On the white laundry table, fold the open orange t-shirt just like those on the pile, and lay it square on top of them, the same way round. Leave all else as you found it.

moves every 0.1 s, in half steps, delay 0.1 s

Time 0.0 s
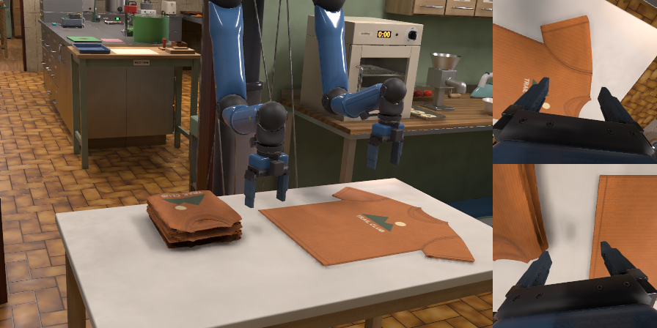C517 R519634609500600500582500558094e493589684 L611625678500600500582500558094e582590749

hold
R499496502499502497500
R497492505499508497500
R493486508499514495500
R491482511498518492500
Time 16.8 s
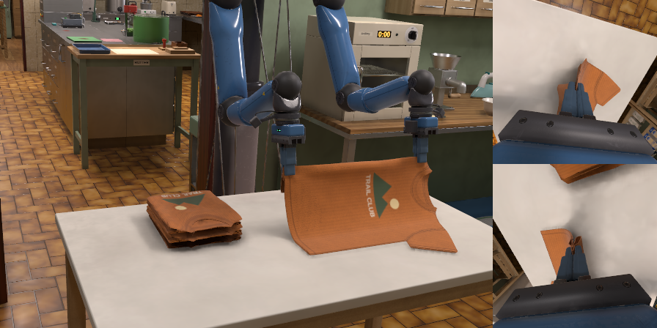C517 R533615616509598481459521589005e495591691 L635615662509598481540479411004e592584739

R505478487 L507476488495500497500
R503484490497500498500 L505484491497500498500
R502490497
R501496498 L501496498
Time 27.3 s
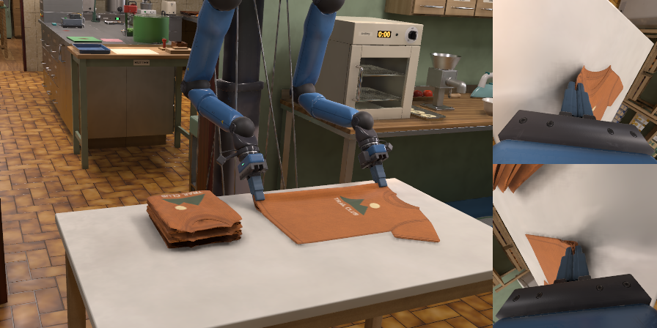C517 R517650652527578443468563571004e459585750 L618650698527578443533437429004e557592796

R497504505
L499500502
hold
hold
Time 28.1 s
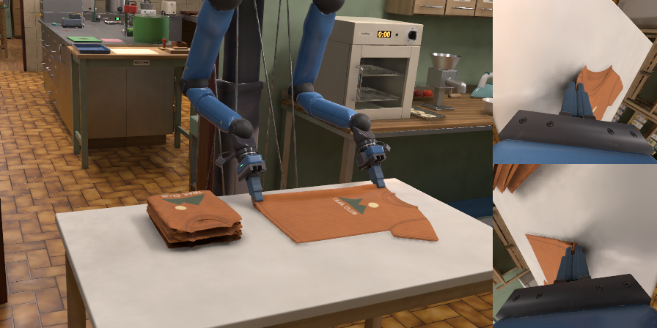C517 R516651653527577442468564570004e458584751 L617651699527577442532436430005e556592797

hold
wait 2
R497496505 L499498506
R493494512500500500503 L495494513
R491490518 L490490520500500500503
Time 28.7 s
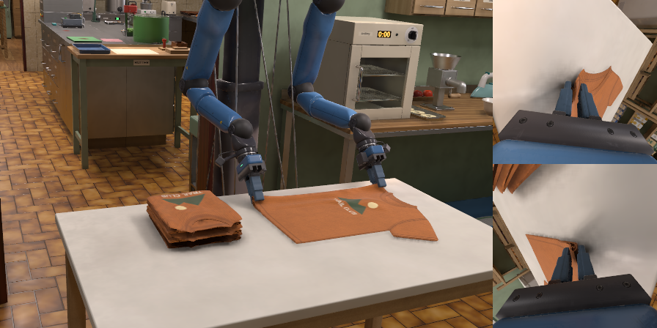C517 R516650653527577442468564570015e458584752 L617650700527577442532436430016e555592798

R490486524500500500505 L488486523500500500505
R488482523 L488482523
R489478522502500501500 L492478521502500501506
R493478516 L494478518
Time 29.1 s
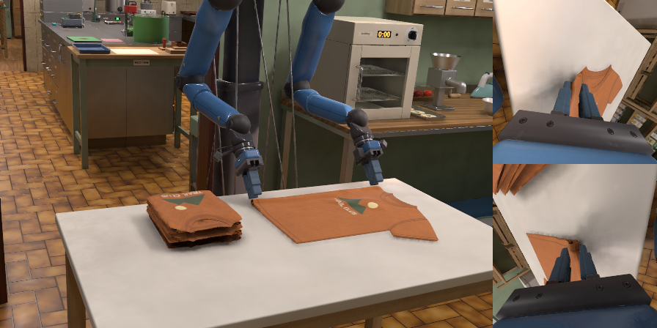C517 R514647658527577442468564570020e454581755 L615647705527577442532436430021e552590802

R496480511502500501500 L495480513502500501500
R498486508 L496486507
R498494503
hold
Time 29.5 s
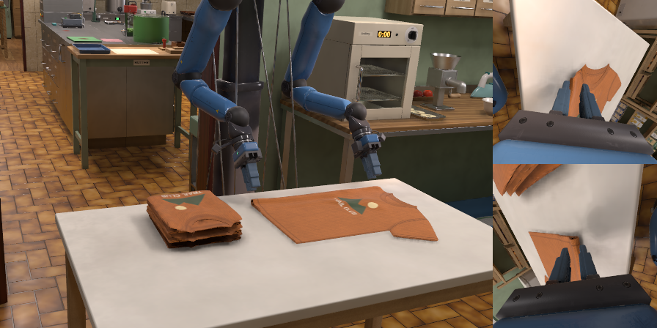C517 R513643661526578443467563570020e451579757 L614643708527578443533437430022e549589804

hold
R501498498500500500504 L501498498502500501503
R503490495503500502500 L501490494503500502500
R507480488510500503511 L505480487510500503509
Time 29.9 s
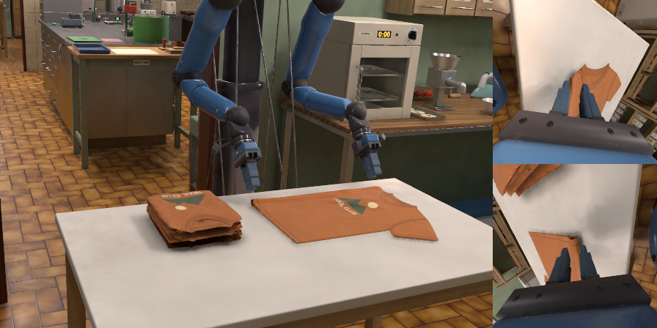C517 R513643661526578443467563570020e451579757 L614643707526578443533437429022e550589803

R512472477515500506500 L510472476515500506500
R519468465520500510506 L516468465520500510512
R523478453523500512500 L520478454523500512500
R527490444526500511506 L525488443525500513506
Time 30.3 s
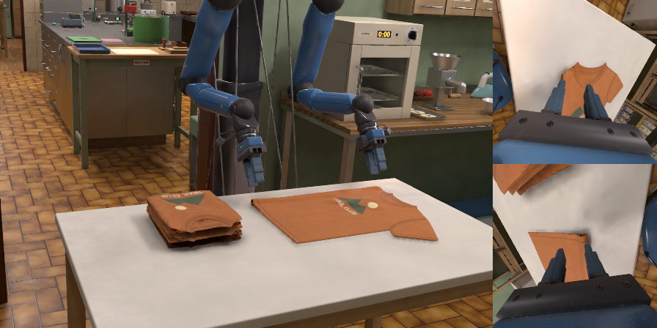C517 R515637656522584451465554577037e458584752 L616637703523584451535446423037e557592796

R529496436528500512500 L529494436525500513500
R531496432527500514506 L530496434526500511506
R533496433525500513500 L529498431528500512500
R532498435526500511500 L529498431525502513500
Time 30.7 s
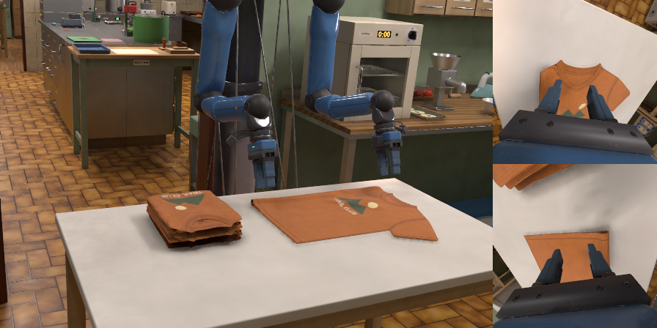C517 R521636643514594469460534585049e474594729 L622636689515594469540465415049e572595774

R530500434522500511500 L530498434522500511500
R530504434518500509500 L529504436518500509500
R531510437516502507500 L527510435516500507500
R530516439516502507500 L526516436515500506500
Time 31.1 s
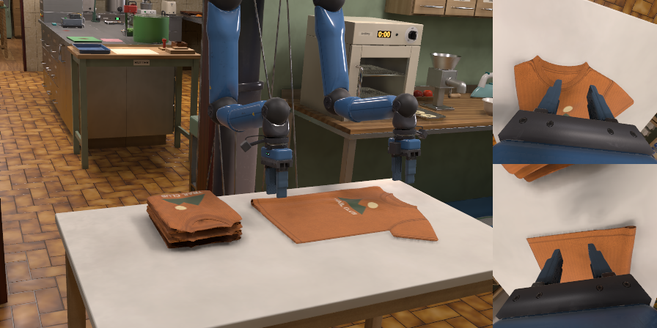C517 R528636628507599486458516590049e487595705 L629636674506599486541484410049e585590751

R528520442515500506500 L526520441513500505500
R525520447511500504500 L525520447513500505500
R519516460509500505500 L516516461509500505500
R513512475505500503500 L511510474505500503500
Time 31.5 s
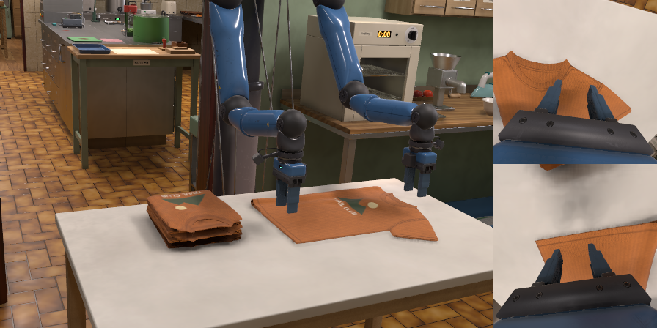C517 R535641615502600497459503591049e497590687 L635641661501600497542497409049e595580732

R504504489 L504506489
R499498497500500500500
R499498502 L498498503500500500500
hold
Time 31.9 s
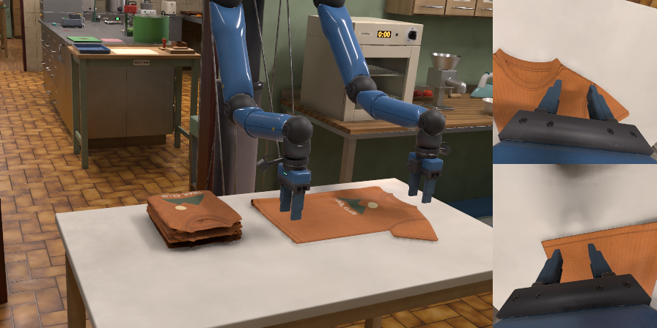C517 R536642611500600500458500591049e499588682 L636642657500600500542500409049e598575727

R500502500 L500502500
R500510500 L501510498
R500518500 L498518499
R497524501 L497524501
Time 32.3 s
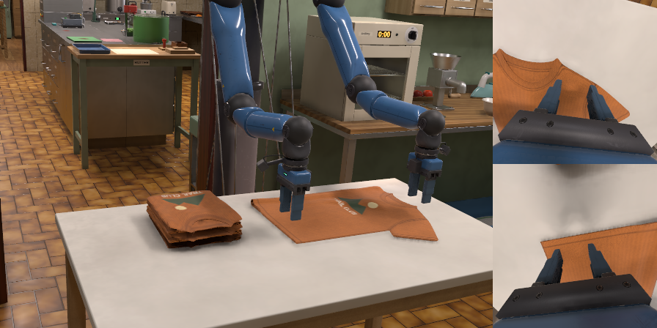C517 R536643611500600500458500591049e499588682 L636643657500600500542500409049e598575727

R497528501 L497528501
R497532501 L498530499
R498530499 L498530499
R498526499 L497526501
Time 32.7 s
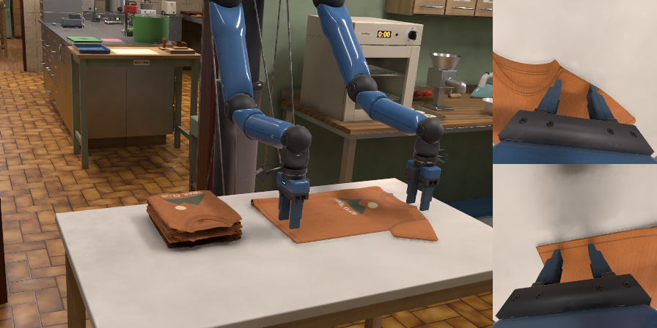C517 R536649611500600500458500591049e499588682 L636649657500600500542500409049e598574726

R498520499 L497520501
R499510502 L500512500
R499502502
hold
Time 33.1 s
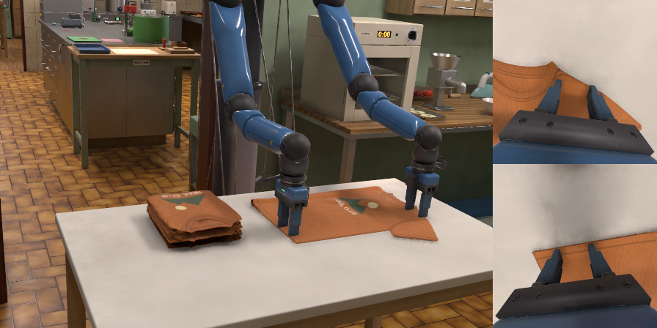C517 R536654611500600500458500591049e499588682 L635654657500600500542500409049e599573724

L500502500
R499504502500500500494 L500502500500500500494
hold
hold
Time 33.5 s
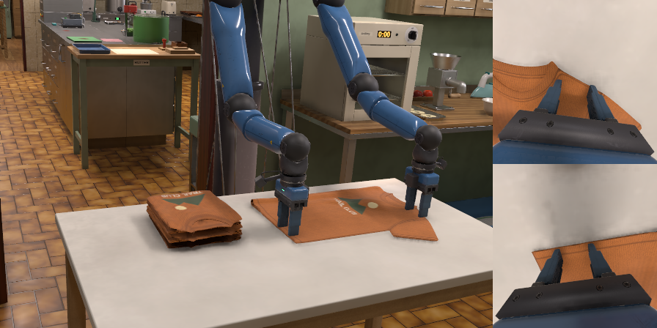C517 R536654611500600500458500591049e499588682 L635654657500600500542500409049e599573725

hold
R500502500500500500493 L500502500500500500493
hold
hold
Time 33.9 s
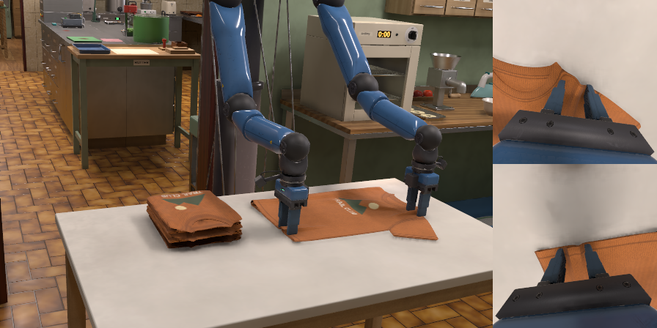C517 R535654611500600499458500591037e499588682 L635654657500600500542500409037e599573725

hold
R500504500502500501494 L500502500500500500494
hold
hold
hold
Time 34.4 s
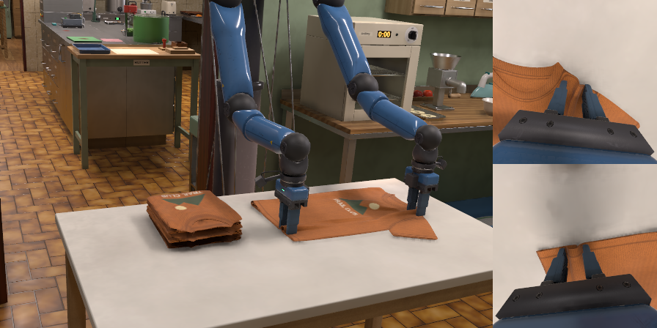C517 R535654611500600500458500591031e499588682 L635654657500600500542500409031e599573725

R500502500500500500494 L500502500500500500494
hold
hold
hold
R500504500500500500494 L500502500500500500494
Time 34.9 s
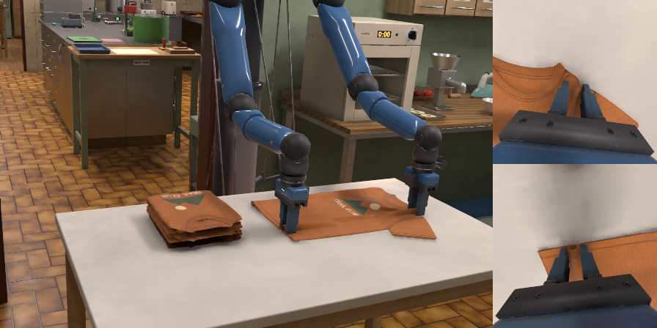C517 R536654611500600500458500591025e499588682 L635654657500600500542500409025e599573725

hold
hold
hold
R499502502500500500493 L500502500501500498494
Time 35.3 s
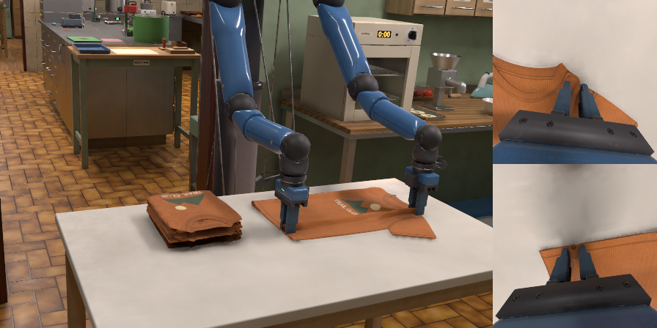C517 R536654611500600500458500591020e499588682 L635654657500600500542500409019e599573725

hold
L500502500500500500500
hold
hold
R500504500501500498495 L500502500500500500494
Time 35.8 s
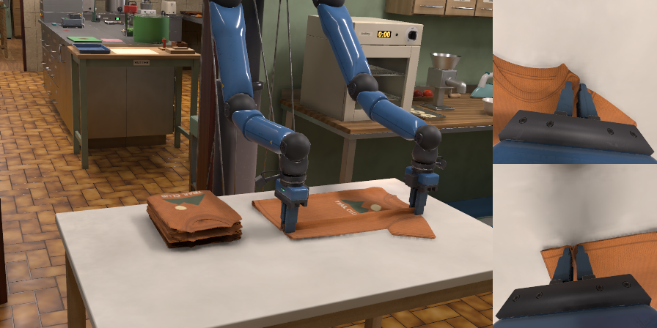C517 R536654611500600499458500591013e499588682 L635654657500600500542500409013e599573725

hold
hold
R500502500502500501495 L500502500500500500495
hold
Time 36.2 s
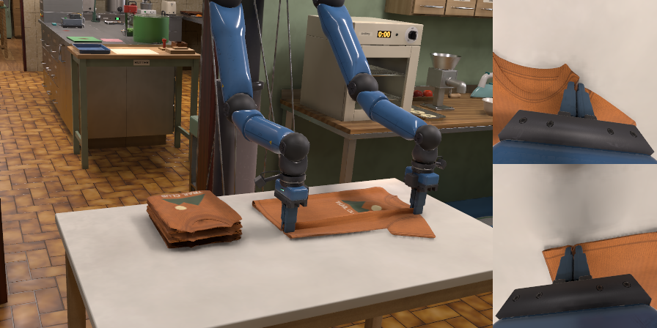C517 R536654611500600500458500591004e499588682 L635654657500600500542500409004e599573725

hold
hold
R497498501 L499496502
R496492502498500499500 L500492504
R497486505 L500486504498500499500
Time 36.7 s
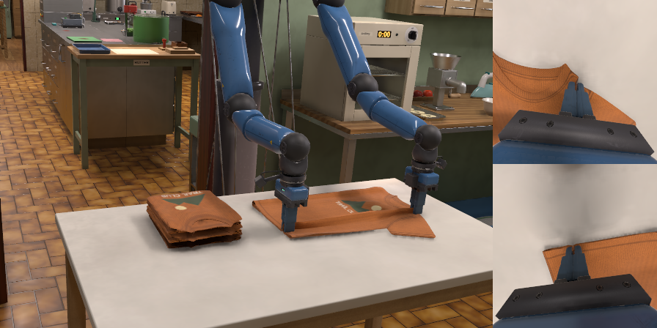C517 R535653611500600500458500591004e499588682 L635653657500600500542500409004e598574725

R496480507497500501500 L499480506
R493474508496500500500 L498474511497500498500
R492472509497500498500 L496472514497500498500
R492470514497500498500 L495470516497500498500
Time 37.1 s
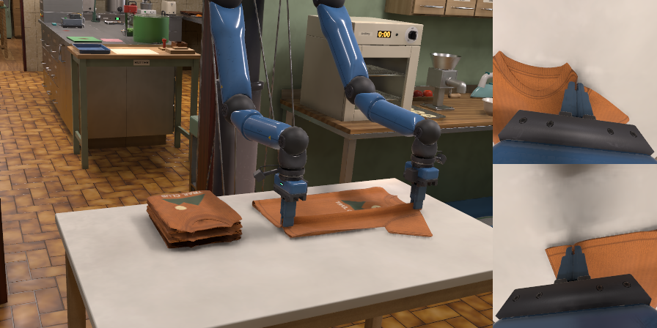C517 R534649612501600498458502591004e498589685 L635649658501600498542498409004e597577729

R491470515497500498500 L494470518497500498500
R489470519495500497500 L492470521494500499500
R487470522495500497500 L490470524494500499500
R486472527494500499500 L488472528495500497500
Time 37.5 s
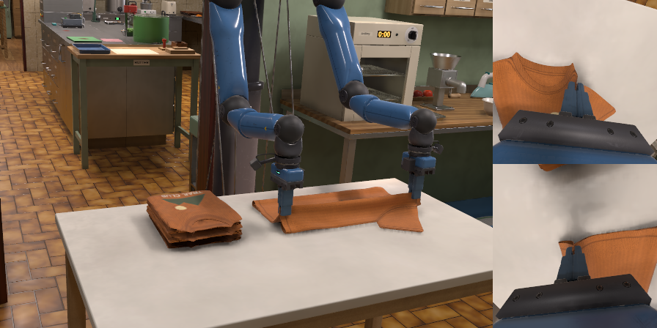C517 R532643616503600494458506591004e495591690 L634643662502600494542494409004e593582736

R487472530494500499500 L487472530495500497500
R486472531495500497500 L487474530495500497500
R486474531495500497500 L487474530495500497500
R487476530494500499500 L484474530495500497500
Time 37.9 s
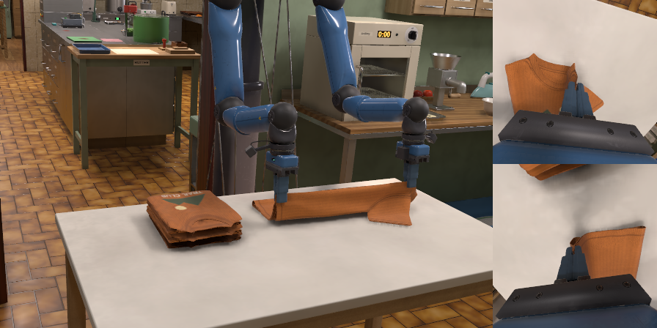C517 R529636622505599490458511590004e491593698 L631636669505599490541489410004e589587744

R486476531494500499500 L484476530494500499500
R486474531495500497500 L486476531494500499500
R487474530495500497500 L487474530495500497500
R487474530495500497500 L487474530493500496500
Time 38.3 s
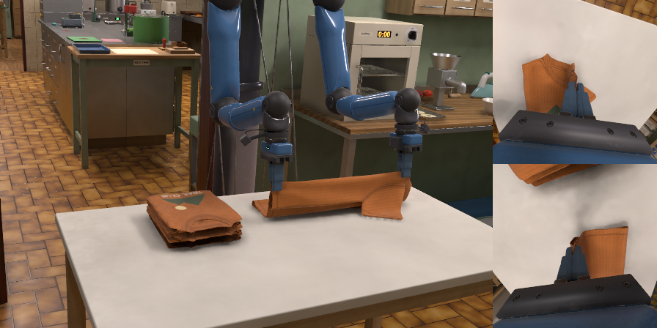C517 R526631629507599485459516590004e487595706 L627631675506599485541484410004e585591752

R487474530493500496500 L488474528493500496500
R486472527492500498500 L488474528493500496500
R486472527492500498500 L485472529492500498500
R488474528493500496500 L485472529492500498500
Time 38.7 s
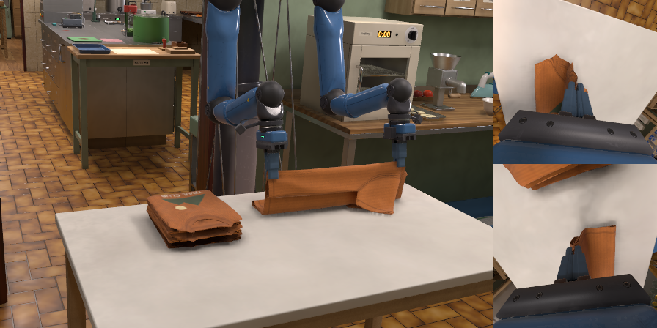C517 R524625635509598480459522589004e483595713 L625625682510598480541478411004e581593759

R487474530493500496500 L488474528493500496500
R485474529492500498500 L488476528493500496500
R486474527492500498500 L487474530492500498500
R488474528493500496500 L487474530492500498500
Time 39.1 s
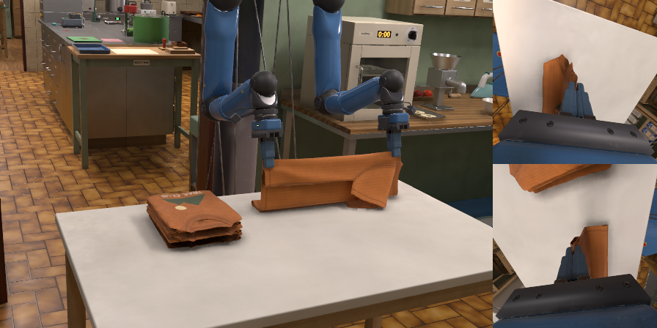C517 R521619642512596475460528587004e479595721 L622619688512596474540472413004e577594766

R488476528493500496500 L488476528493500496500
R487478525494500499500 L488478523495500497500
R489480522494500499500 L490480520495500497500
R491484518495500497500 L491484518
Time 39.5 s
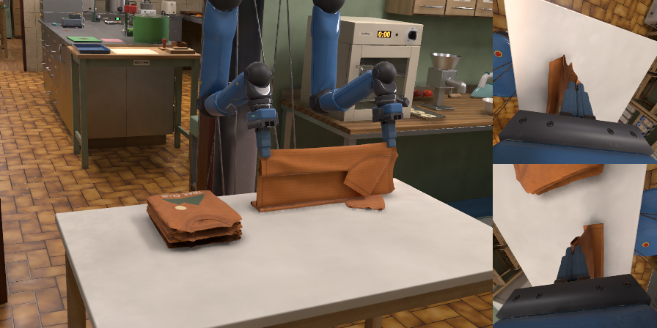C517 R518613648514594469460534585004e475594728 L619613694514594469539466414004e573595772

R494486515497500498500 L494486515497500498500
R494488510497500498500 L496488511
R495492509 L498492508498500499500
L497496505498500499500
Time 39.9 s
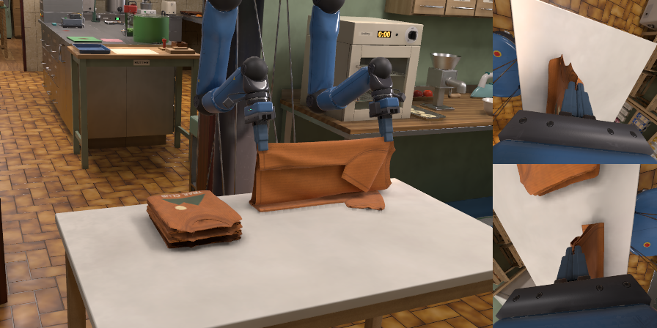C517 R516610651516593466461537584004e472593732 L617610697516593467539463415004e571595775

hold
L500500500
hold
hold
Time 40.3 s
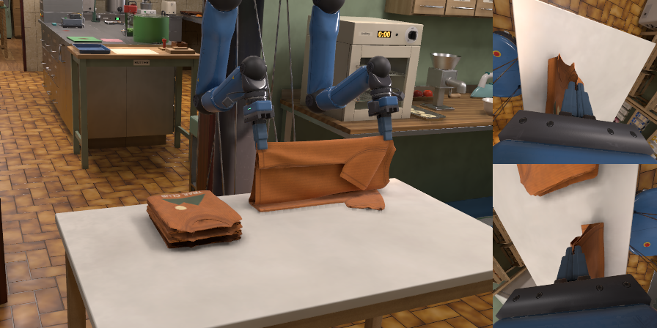C517 R516610652516593466461537584004e472593733 L617610698516593466539463416004e571595776

hold
hold
hold
hold
hold
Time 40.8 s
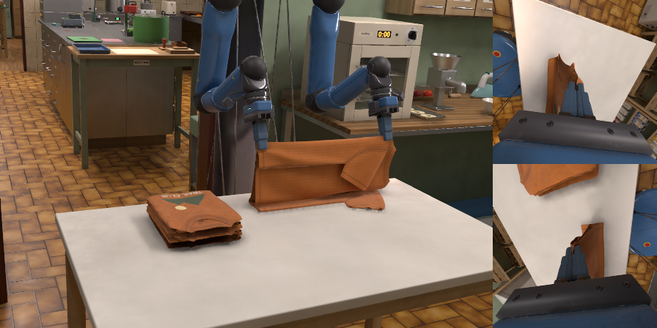C517 R516610652516593466461537584004e472593733 L617610698516593466539463416004e571595776

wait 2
R497502505 L499502506502500501500
R497506510502500501500 L496506511503500502500
R496510511505500503500 L493508516505500503500
R494514510507500504500 L493510516507500504500
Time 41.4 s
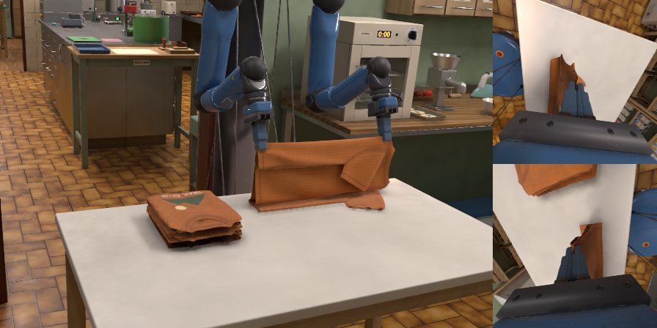C517 R516611653515593467461536585004e471593734 L616611700515594468539465415004e570595777

R495514509507502504500 L494512515510500503500
R498514503508502502500 L496512511511500504500
R505512491510500503500 L500512500510500503500
R510510480509500505500 L505512487507500504500
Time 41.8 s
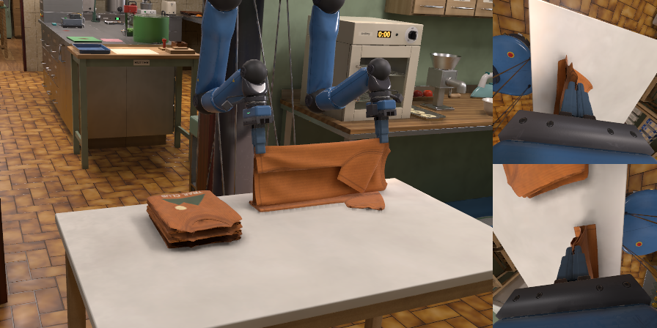C517 R515614654513595473461530587004e472593733 L615613703512596475540472413004e570595777

R511512474509500505500 L511510474507500504500
R512514472510500503500 L515510467508500502500
R512516472510500503500 L514514469508500502500
R510518476509500505500 L514516473507500504500
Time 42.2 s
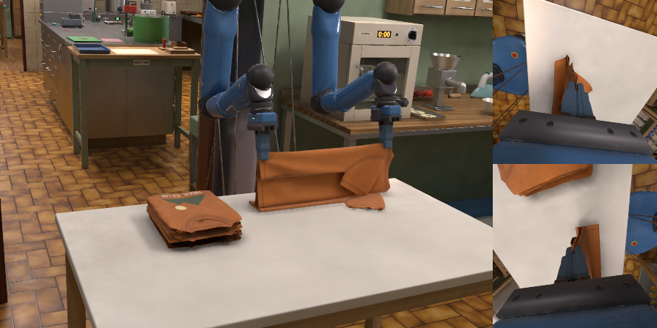C517 R518617648510597480459522589004e477595724 L617616697509598480541478411004e574595770

R510520480507500504500 L512516477507500504500
R510520480507500504500 L511518478508500502500
R508522479510500503500 L511522478508500502500
R508524479510500503500 L511524478507500504500
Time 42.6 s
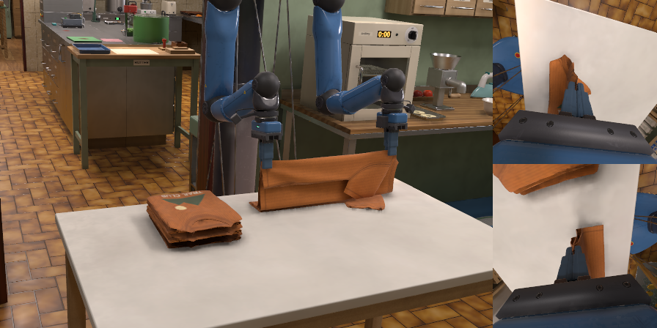C517 R520622644506599486459515590004e481595717 L620620691507599486541485410004e578594763

R510524480509500505500 L511524478507500504500
R510524480509500505500 L511524478510500503500
R510524480508500502500 L509526477510500503500
R510524480508500502500 L509526477507500504500
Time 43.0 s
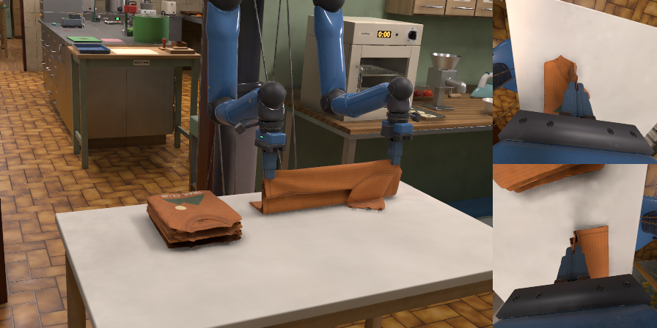C517 R522627639503600493458507591004e485595710 L622626686503600493541492409004e582592757

R510524480509500505500 L510524480507500504500
R510524480509500505500 L510524480508500502500
R510522480507500504500 L511524478508500502500
R508522479508500502500 L511524478507500504500
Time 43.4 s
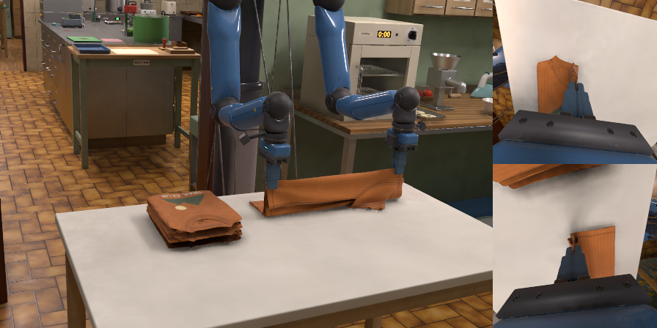C517 R524633634500600500458500591004e488595704 L624632682501600499542499409004e585590751

R509522477508500502500 L511522478507500504500
R508522479507500504500 L511522478510500503500
R510522480507500504500 L511522478510500503500
R511522478507500504500 L511522478508500502500
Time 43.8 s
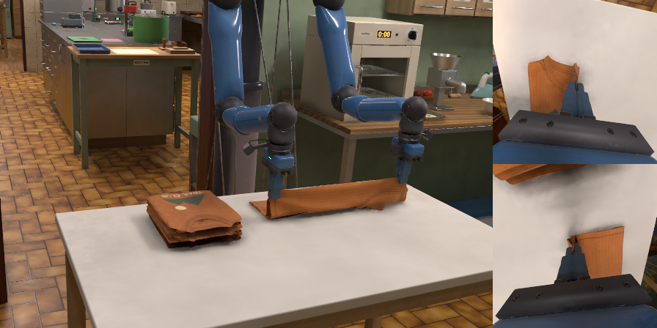C517 R526638630497600506458494591004e491593697 L627638677497600506541506409004e589587744

R511522478508500502500 L511524478508500502500
R510520480508500502500 L509522477507500504500
R508520479507500504500 L509522477507500504500
R509520477507500504500 L511522478508500502500
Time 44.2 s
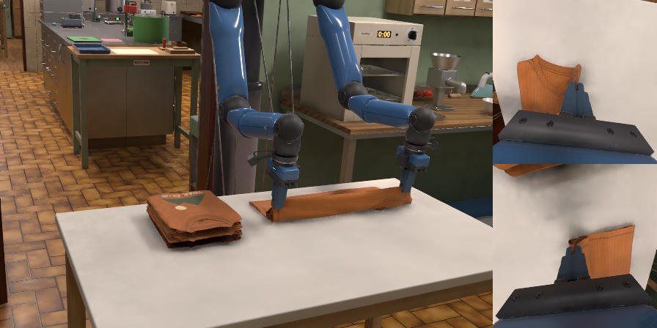C517 R528643625495599512458487590004e495591690 L629643672495599512541513410004e593582736

R510518480507500504500 L511518478508500502500
R509516482507500504500 L511516478507500504500
R509516482508500502500 L509516482507500504500
R507512484506500501500 L506514485506500501500
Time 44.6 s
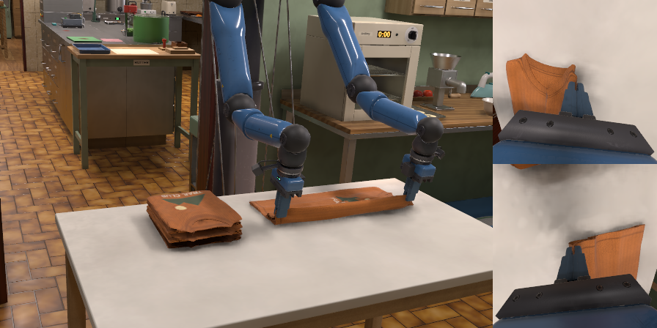C517 R531648620492598518459480589004e499588682 L631647667492598518541520411004e598575726

R505510487503500502500 L505510487504500500500
R503508490503500502500 L504506489503500502500
R502504492503500502500 L505504491503500502500
R501504494 L504504493
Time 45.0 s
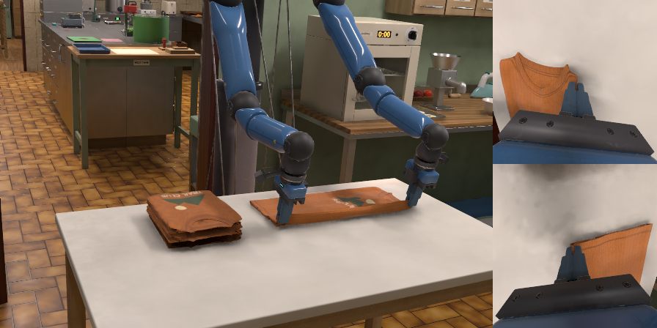C517 R532650618490597521459477588004e501585677 L633650664490597521540523412004e602567719

hold
hold
hold
hold
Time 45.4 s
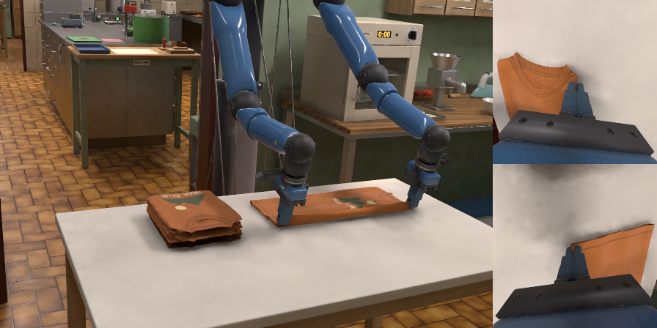C517 R532650617490597522459476588004e502584675 L633650663490597522540524412004e603563716

hold
R500500500502500501510 L500500500500500500510
R500500500502500501508 L500500500502500501508
R500498500500500500500
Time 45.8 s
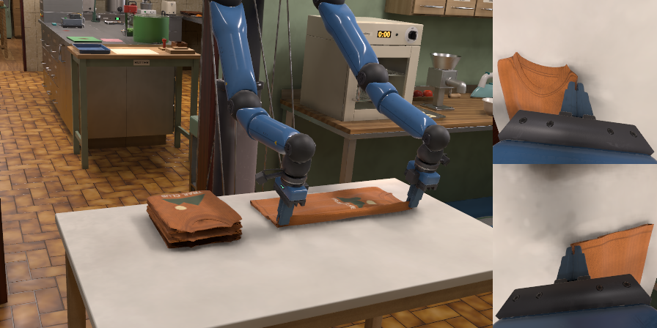C517 R532650617490597522459476588005e502584675 L633650663490597522540524412004e603563716

hold
hold
hold
hold
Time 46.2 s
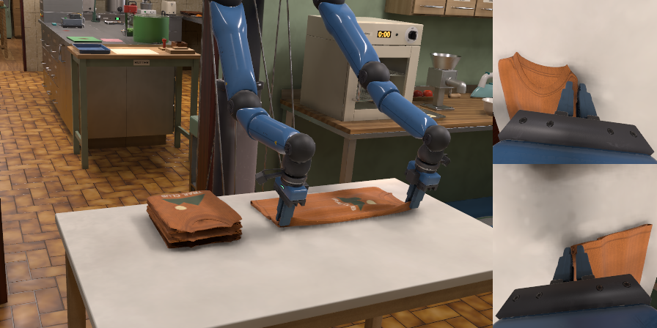C517 R532650617490597522459476588012e502584675 L633650663490597522540525412012e604562715

hold
R501500498498500499508 L501500498498500499508
R504500493 L503498495497500498500
R504498489497500498512 L504498489495500497512
R507498484493500496500 L507498484492500498500
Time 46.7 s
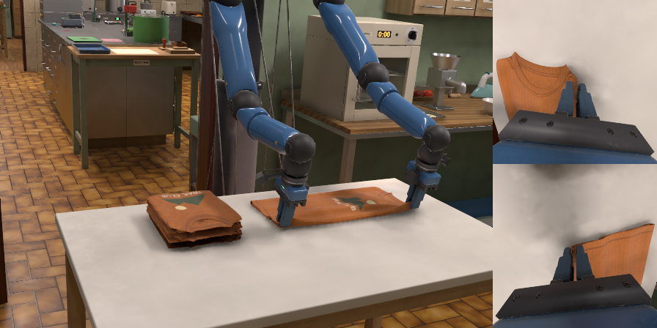C517 R533650616490597521459477588012e502584675 L633650662491597521541523411012e604563715

R510498480490500497512 L510496480490500497509
R511494478489500496500 L512494477489500496500
R512492477487500495500 L510492476489500496500
R510490476487500495500 L512490477488500493500
